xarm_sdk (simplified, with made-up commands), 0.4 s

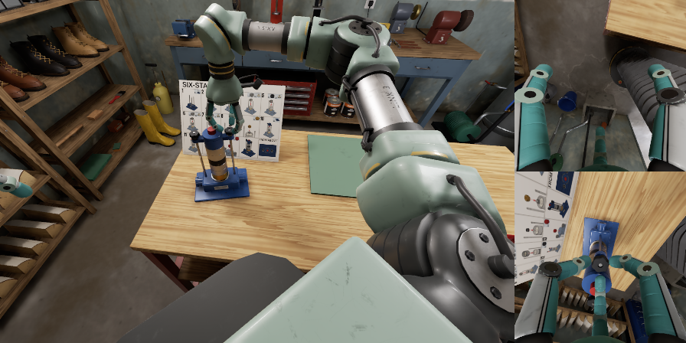R 559 -268 272, 0 0 -100, -66 75 0, 32, tips 0 -24 147, 21 12 146, -21 12 147. L 439 216 395, 0 0 -100, 0 -100 0, 142, tips 0 82 147, 71 -41 147, -71 -41 147. Base. Head -35 48. Camera 92 -45 641, 55 -38 -74, -57 -82 0
right.set_servo_cartesian([558.7, -267.8, 272.1, -179.8, -0.1, -138.7])
right.set_gripper_position(191)
right.move_thumb(0.0, -24.1, 146.8)
right.move_index(20.6, 12.1, 146.3)
right.move_middle(-20.6, 11.9, 146.7)
left.set_servo_cartesian([438.6, 215.7, 395.0, 180.0, 0.1, 0.0])
left.set_gripper_position(850)
left.move_thumb(0.0, 82.0, 146.6)
left.move_index(71.1, -41.0, 146.5)
left.move_middle(-71.1, -41.0, 146.5)
base.move(0.0, 0.0, 0.0)
head.move(-34.7, 47.9)

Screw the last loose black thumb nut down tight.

right.set_servo_cartesian([558.9, -268.6, 272.6, -179.9, -0.1, -74.7])
right.move_thumb(0.0, -23.9, 146.7)
right.move_index(21.2, 12.2, 146.4)
right.move_middle(-21.2, 12.2, 147.0)
left.set_servo_cartesian([438.5, 215.5, 395.1, 180.0, 0.0, 0.0])
base.move(0.1, 0.1, 0.0)
